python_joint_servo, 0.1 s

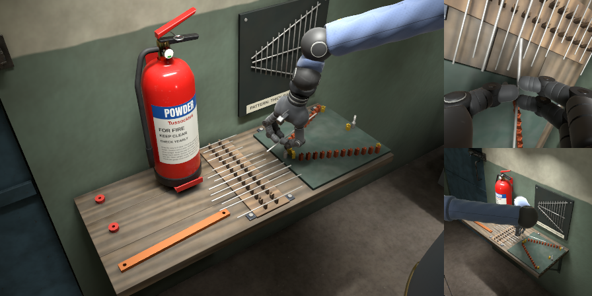R joints 97 93 -119 111 -57 -15 122, 540 -704 91, 23 -5 -97, 92 -31 24, 0, tips 0 -11 159, 15 10 160, -15 10 160. Torso joints 730. Base. Camera 289 333 925, 31 -71 -63, -92 -39 -2
arm.servo_j([1.686, 1.626, -2.071, 1.932, -0.992, -0.258, 2.135])
arm.gripper.move(0.000)
arm.move_thumb(0.000, -0.011, 0.159)
arm.move_index(0.015, 0.010, 0.160)
arm.move_middle(-0.015, 0.010, 0.160)
torso.move(0.730)
base.move(0.000, 0.000, 0.000)

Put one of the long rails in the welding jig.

arm.servo_j([1.714, 1.727, -2.138, 1.896, -0.803, -0.286, 1.911])
arm.move_thumb(0.000, -0.006, 0.155)
arm.move_index(0.015, 0.006, 0.158)
arm.move_middle(-0.015, 0.005, 0.157)
